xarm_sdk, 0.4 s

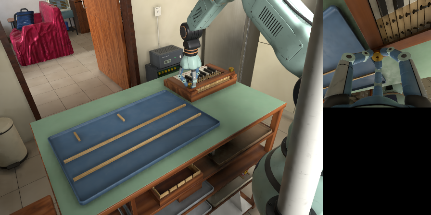R 572 -107 905, 0 0 -100, -80 -60 0, 21, tips 0 -18 146, 19 6 146, -13 12 145. Base. Camera -159 542 1415, 70 -46 -55, -57 -82 -5
arm.set_servo_cartesian([571.9, -107.3, 905.4, 179.9, -0.1, -53.0])
arm.set_gripper_position(129)
arm.move_thumb(0.0, -18.4, 145.7)
arm.move_index(18.8, 6.0, 145.7)
arm.move_middle(-13.3, 12.2, 145.3)
base.move(0.0, 0.0, 0.0)

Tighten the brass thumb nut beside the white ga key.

arm.set_servo_cartesian([571.5, -107.9, 906.2, 179.9, -0.1, -63.7])
arm.set_gripper_position(38)
arm.move_thumb(0.0, 0.5, 135.7)
arm.move_index(-8.9, -1.4, 130.5)
arm.move_middle(4.4, -7.4, 131.1)
